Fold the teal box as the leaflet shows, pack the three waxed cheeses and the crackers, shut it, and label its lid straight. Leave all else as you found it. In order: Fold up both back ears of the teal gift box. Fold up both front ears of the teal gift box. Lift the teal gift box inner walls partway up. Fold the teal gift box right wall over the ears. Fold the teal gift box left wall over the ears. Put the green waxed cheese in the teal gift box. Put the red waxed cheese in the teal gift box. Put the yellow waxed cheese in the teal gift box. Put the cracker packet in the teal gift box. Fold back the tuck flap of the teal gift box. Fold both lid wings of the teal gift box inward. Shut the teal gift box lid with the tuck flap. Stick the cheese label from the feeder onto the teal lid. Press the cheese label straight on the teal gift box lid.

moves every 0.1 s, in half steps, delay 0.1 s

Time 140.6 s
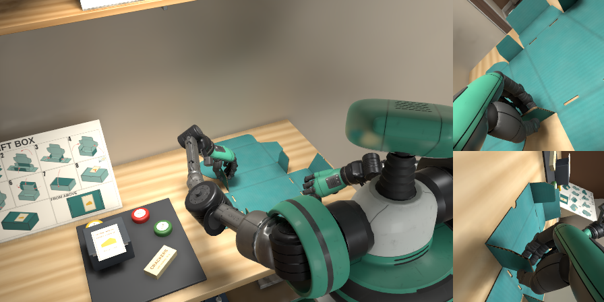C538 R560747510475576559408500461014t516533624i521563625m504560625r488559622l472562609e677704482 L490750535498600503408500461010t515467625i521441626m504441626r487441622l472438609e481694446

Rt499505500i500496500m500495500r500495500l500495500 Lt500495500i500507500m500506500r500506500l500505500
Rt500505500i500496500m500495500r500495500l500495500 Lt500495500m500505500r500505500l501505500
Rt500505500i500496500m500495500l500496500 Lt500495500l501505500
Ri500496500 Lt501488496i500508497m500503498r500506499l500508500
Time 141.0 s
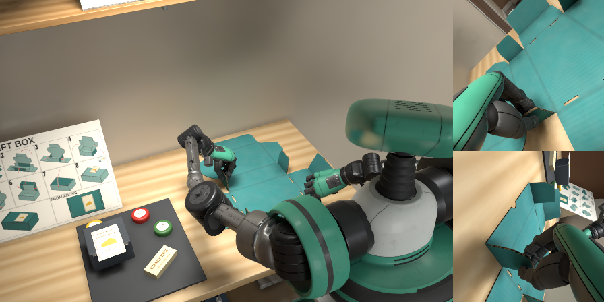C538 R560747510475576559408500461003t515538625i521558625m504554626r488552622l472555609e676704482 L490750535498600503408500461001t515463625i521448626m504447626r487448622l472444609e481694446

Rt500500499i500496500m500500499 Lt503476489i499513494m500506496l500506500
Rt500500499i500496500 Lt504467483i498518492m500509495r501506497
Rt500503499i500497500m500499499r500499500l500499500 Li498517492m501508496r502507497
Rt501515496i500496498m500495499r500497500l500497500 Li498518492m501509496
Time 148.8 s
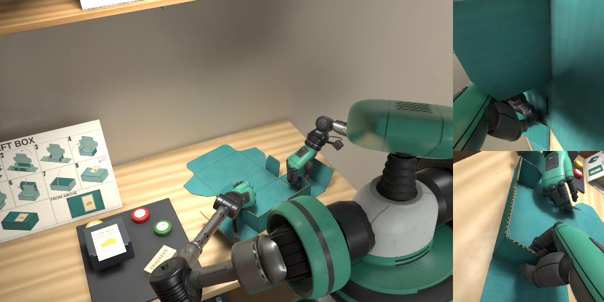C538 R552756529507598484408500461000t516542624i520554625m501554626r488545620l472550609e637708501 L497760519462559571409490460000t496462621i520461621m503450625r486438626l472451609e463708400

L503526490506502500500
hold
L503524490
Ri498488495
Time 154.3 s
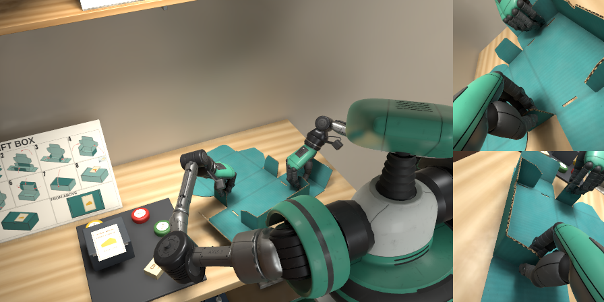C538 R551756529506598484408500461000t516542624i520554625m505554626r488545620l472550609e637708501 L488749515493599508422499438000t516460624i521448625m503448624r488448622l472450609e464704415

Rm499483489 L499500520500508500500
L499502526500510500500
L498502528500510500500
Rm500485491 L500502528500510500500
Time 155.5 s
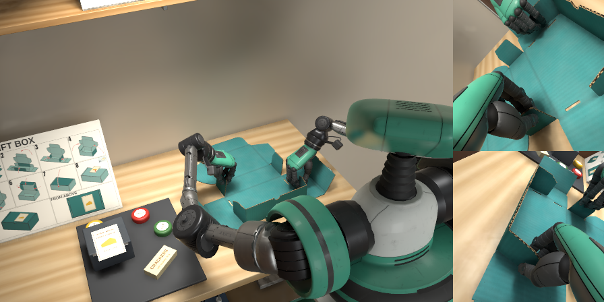C538 R551756529506598484408500461000t518542624i522555625m501551624r488545620l472550609e637708501 L489749530495599509410500456000t515460624i521449625m504448625r487447622l472450609e474702434

Ri498487494 L505500526500508500500
Rt500527487i498487495m502490494 L503500518
Rm501488493
Ri499485494 L500500502502500500500
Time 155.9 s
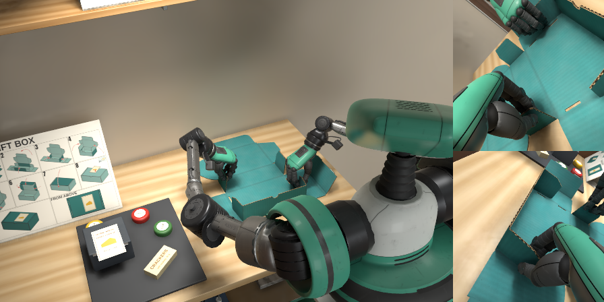C538 R551756529506599484408500461000t518542624i522555626m505552625r488545620l472550609e637708501 L490749534496599509408499461000t515460624i521449625m504448625r487447622l472450609e479699441

Lt501472486i499515493r502507497
hold
R500506498i498487495 L500500500
R496506498 L496502498
R490506495 L490504497
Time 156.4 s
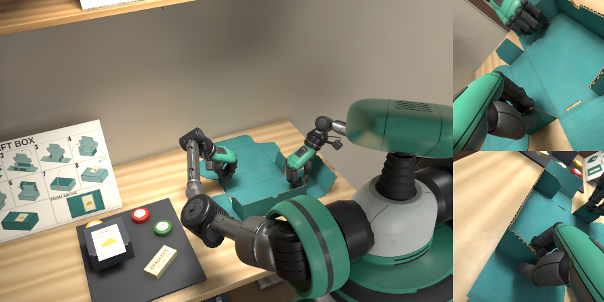C538 R551756529506599484408500462000t519542624i523555626m504552625r488545620l472550609e637708501 L490749534496599510408500462000t515460624i521449625m504448625r488447622l472450609e478700441

R486506493 L488506495
R486508493 L488508495500500500500
R490508495 L492508494506500502500
L496508492514500507500
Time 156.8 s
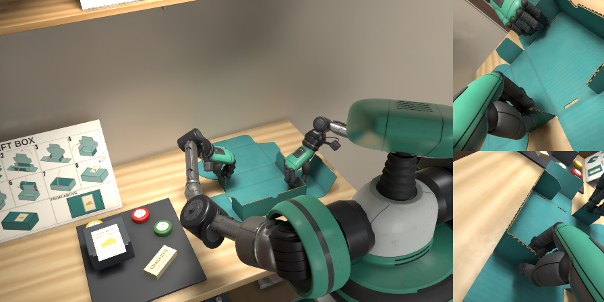C538 R549756529506599484408500461000t518542624i523554625m504553625r488545620l472550609e635708501 L489749534496599511408500462000t515460623i521449625m504448625r488448622l472450609e478700440

Ri497490495 L501508490520500509500
L501508488520500509500
L503508486522500509500
R498508498i499487495 L505508484526500509500e471518444
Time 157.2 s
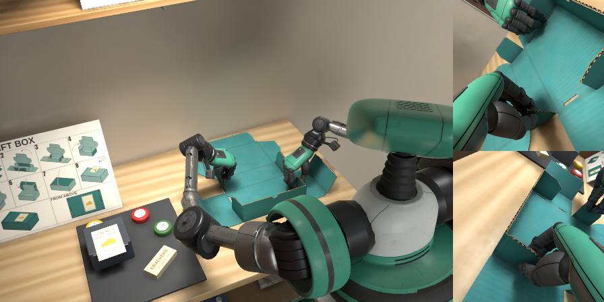C538 R549757528506599484408500461000t518542624i521554625m504553625r488545620l472550609e635708501 L488749533491597522408500462000t515460623i521449625m504448625r488448622l474450609e474703433

L505508484527500512500
L505510482527500512500
Ri498489495 L507510482525500513500
L507512480523500513500
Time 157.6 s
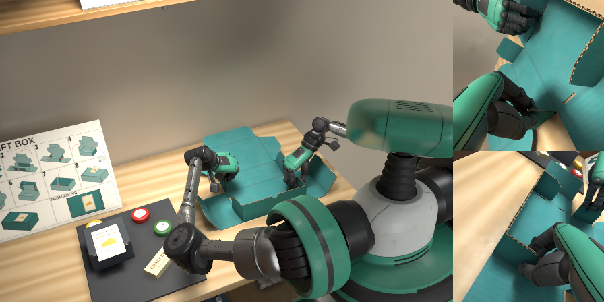C538 R549757528506599484408500461000t518542624i523554625m504553625r488545620l472550609e635708501 L489749531483590540408500462000t515460623i521449625m504448625r488448622l474450609e469706422

L509512480523500513500
L509512480521502513500
L507510486514502509500
Lt503473487r501507496l499500500
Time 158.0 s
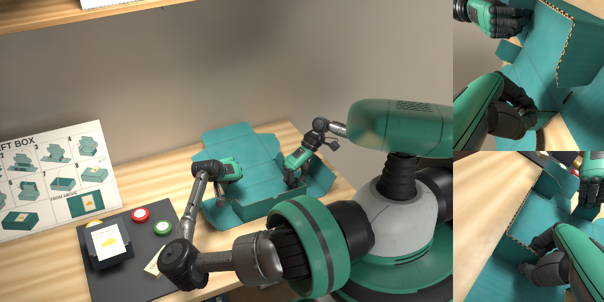C538 R549757528506599484408500461000t518542624i522554625m504554625r488545620l472550609e635708501 L490749528475580554408497461000t514460623i521448625m504448625r488448622l474450609e466709412

hold
hold
L498510496500498502500
L496512496
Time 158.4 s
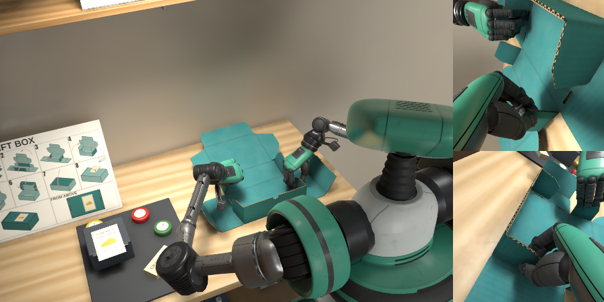C538 R549757528506599484408500461000t518542624i522554625m504554625r488545620l472550609e635708501 L490749528474579556408497461000t514460623i521448625m504448625r488448622l473450609e466709411

L494514496502496502500
L492516496502496502500
L496518492508498506500
L501520486511500513500t505473487r500506497
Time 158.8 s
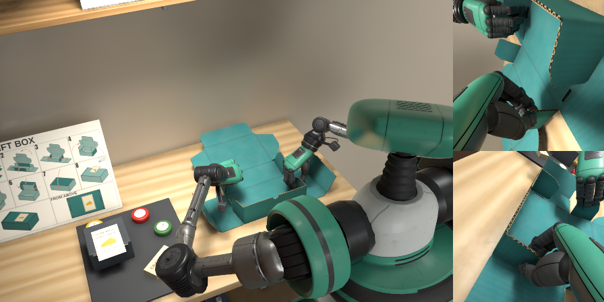C538 R549757528506599484408500461000t518542624i522554625m504554625r488545620l472550609e635708501 L489749527471577557409496459000t513460623i521448625m504448625r488448621l473450609e465709410

L507522482515500515500
L507522482515502515500
L507524480511502513500
L505524480507502510500
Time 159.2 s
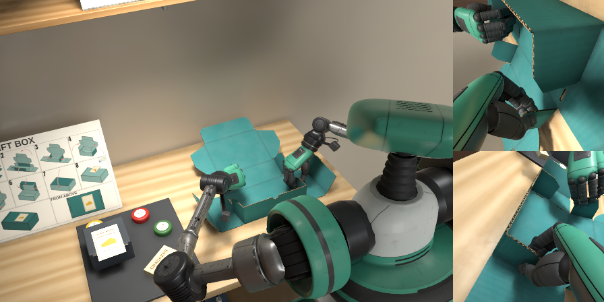C538 R549757528506599484408500461000t517542624i522554625m504554625r488545620l472550609e635708501 L490750525464566566409492459000t513460623i521448625m504448625r487449621l473450609e465710405

L505526480505500510500
L505526482505500510500t507472487i498517492r501504498
L505524486
L500522492
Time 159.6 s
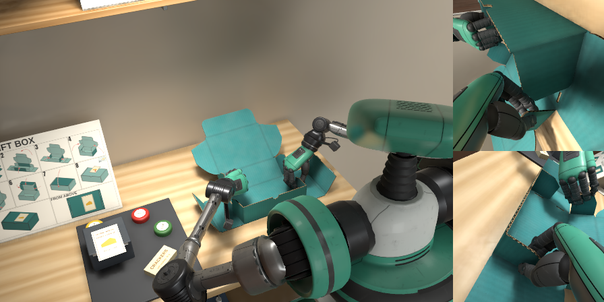C538 R549756528506599484408500461000t517542624i522554625m504554625r488545620l472550609e635708501 L491751523460559571410488459000t513461623i523448625m504449624r487450620l473450609e465711400

Li496516492m500505498r501502499
hold
hold
Lt511472487i502518492m501506497r500502499
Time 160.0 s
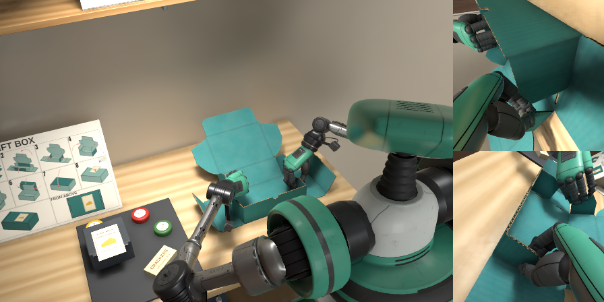C538 R549757528506599484408500461000t517542624i522554625m504554625r488545620l472550609e635708501 L491751522460559570410488459000t510460623i517448625m503448625r488450620l473450609e465711400

hold
L500518492492500500500
L501522488488500501500
Ri498488495m501487494 L503524484486500501500t510471486i497517491
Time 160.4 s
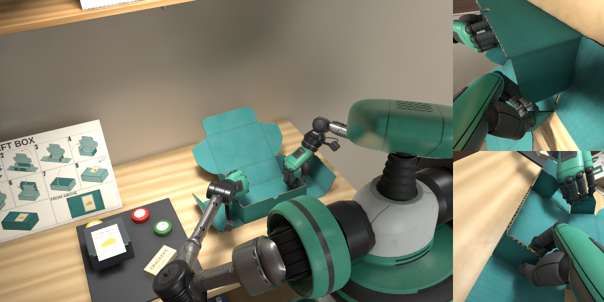C538 R549756528506599484408500461000t517542624i522554625m504554625r488545620l472550609e635708501 L492751522460560570410488459000t512461623i523448626m504448624r488450620l473450609e465711400

L503524484484500499500
L503526484486500499500
Ri499486494m499485492 L503524486488500497500
L503526486488498497500t510472486i501519491r500501500
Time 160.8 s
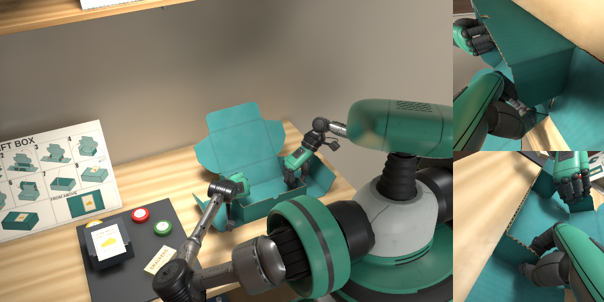C538 R549757528506599484408500461000t518542624i521554625m506554626r488545620l472550609e635708501 L493753520460564565410484460000t514460623i518447625m504449624r488450620l473450609e464711400

L503526486490498495500
L503528488490498495500
L501528490t506472487m500505498
L501526490492498496500
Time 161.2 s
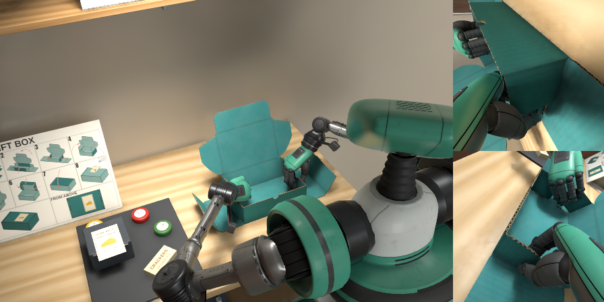C538 R549757528506599484408500461000t518542624i521554625m507554625r488545620l472550609e635708501 L494756518461568562410485460000t517460623i521447625m504449624r488450620l473450609e465711400

L501526490492500496500
Lt504472487
L500516496496500498500
hold
